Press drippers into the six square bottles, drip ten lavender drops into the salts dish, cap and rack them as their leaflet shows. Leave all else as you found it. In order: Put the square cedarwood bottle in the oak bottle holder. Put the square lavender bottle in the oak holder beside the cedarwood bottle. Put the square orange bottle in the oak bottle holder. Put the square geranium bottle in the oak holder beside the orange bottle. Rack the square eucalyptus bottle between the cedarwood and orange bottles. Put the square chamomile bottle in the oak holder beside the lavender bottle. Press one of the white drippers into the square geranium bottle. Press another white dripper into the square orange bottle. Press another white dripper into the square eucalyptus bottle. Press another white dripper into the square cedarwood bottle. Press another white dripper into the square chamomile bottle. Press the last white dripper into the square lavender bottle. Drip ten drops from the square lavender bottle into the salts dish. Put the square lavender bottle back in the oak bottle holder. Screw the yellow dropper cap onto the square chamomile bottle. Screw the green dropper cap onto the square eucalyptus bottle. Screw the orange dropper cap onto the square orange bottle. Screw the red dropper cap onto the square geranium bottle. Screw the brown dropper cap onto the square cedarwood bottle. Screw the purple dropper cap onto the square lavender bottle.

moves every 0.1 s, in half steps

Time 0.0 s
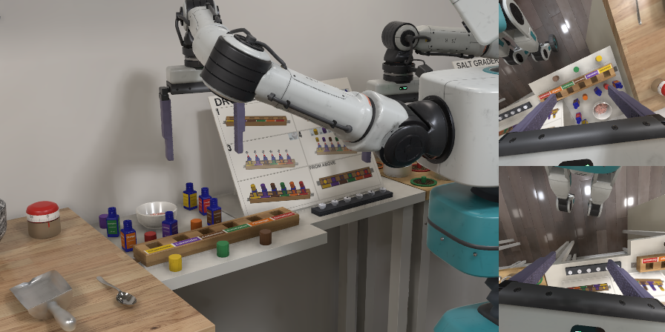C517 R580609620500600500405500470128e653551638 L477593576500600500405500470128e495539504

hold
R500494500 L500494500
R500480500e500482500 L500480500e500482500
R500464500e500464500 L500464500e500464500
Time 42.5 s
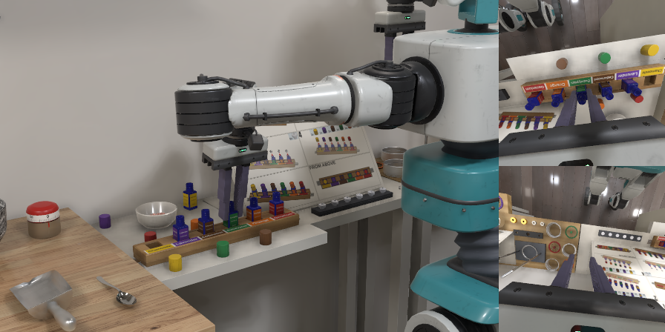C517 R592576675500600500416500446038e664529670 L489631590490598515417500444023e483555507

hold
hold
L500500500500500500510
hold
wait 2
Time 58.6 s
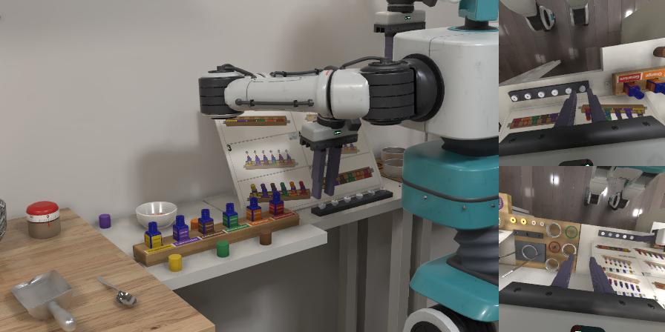C517 R592577675500600500416500446038e665528670 L541631622492599512417500445026e487561568

L500512497500498500500
L500524497
L500526497
L500522497
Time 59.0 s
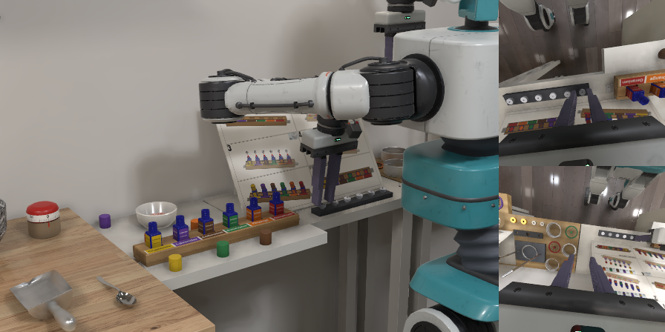C517 R592576675500600500416500446038e665528670 L541636622492599511417500444026e487563568

L499514499
hold
hold
hold
L500498500499500499474
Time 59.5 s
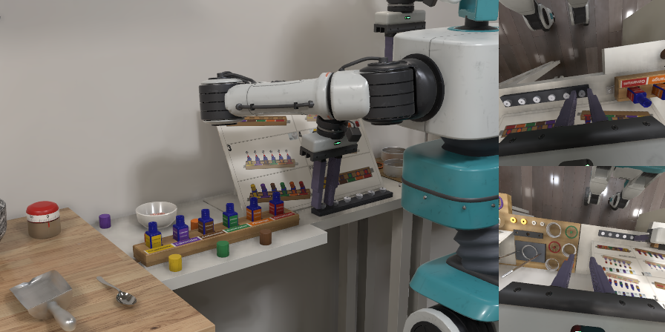C517 R592576675500600500416500446038e665528670 L541637621492599511417500444026e487564567

hold
L500500500500500500500
hold
hold
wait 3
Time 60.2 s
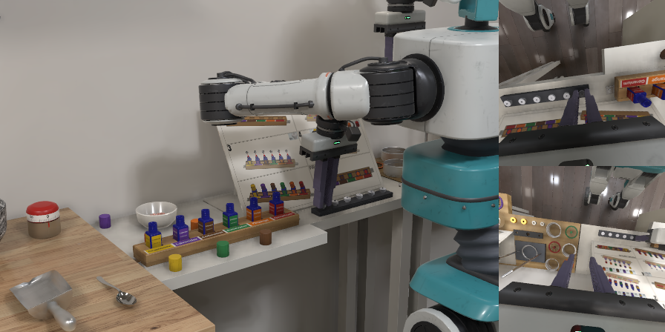C517 R592576675500600500416500446038e665528670 L541637622492599511417500444015e487564567

L500476500
L499450499
L486428492
L467420482
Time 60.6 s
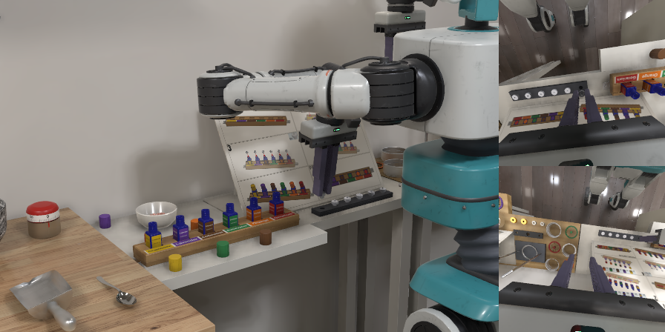C517 R592577675500600500416500446038e665528670 L539627621492599512417500444015e486559566

L443436470
L423462458e466476411
L413484452
L415496453
